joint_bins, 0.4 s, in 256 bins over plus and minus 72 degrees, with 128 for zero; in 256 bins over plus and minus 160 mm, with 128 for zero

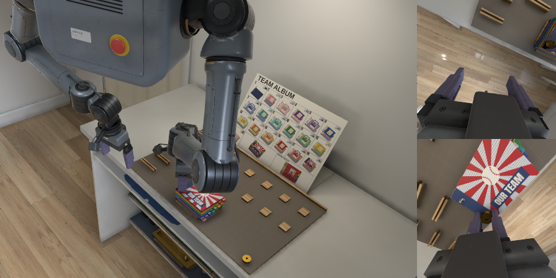R joints -31 13 -36 104 25 -71 81, 161 -117 71, 0 0 -100, -93 -37 0, 24. L joints 24 38 -114 124 12 -82 84, 93 85 165, 17 -3 -99, -22 -98 -1, 94. Torso joints 719. Base. Camera -803 -502 1053, 76 24 -60, 36 -93 8

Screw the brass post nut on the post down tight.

124 115 135 127 146 132 150 104 128 128 128 128 128 128 128 255 127 128 128 128
